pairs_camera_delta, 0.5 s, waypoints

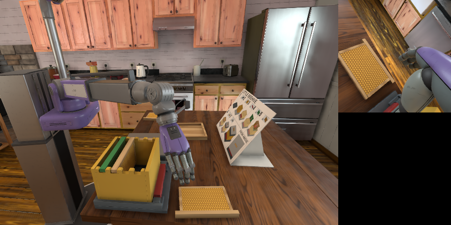R 35 161 539, 3 86 51, 38 47 -80, 93, tips 16 -22 116, 21 116 112, 4 118 116, -12 117 113, -28 112 91. Base. Camera 494, -3 -93 -37

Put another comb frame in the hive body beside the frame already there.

position x=+80 y=+96 z=+11 rotation rx=-5.9 ry=+24.4 rz=-0.5 thumb thumb_x=+0 thumb_y=+0 thumb_z=+0 index index_x=+0 index_y=+0 index_z=+0 middle middle_x=+0 middle_y=-1 middle_z=+0 ring ring_x=+0 ring_y=+1 ring_z=+0 little little_x=+0 little_y=+1 little_z=+0
